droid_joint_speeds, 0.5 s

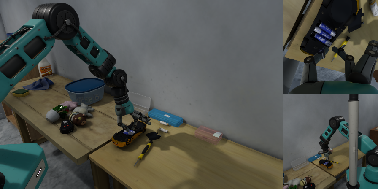R joints -51 53 94 15 30 42, 416 372 829, 20 -10 -97, 98 2 20, 7, tips 0 -13 122, 19 86 109, 0 9 123, -19 86 109. Camera 452 -389 1318, 2 92 -40, 100 -4 -4

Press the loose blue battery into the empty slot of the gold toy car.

[0.23, 0.00, -0.10, -0.43, 0.21, 1.20, 1.00, 0.000, 0.010, 0.000, 0.000, 0.000, 0.000, 0.000, -0.006, 0.001, 0.000, 0.000, 0.000]
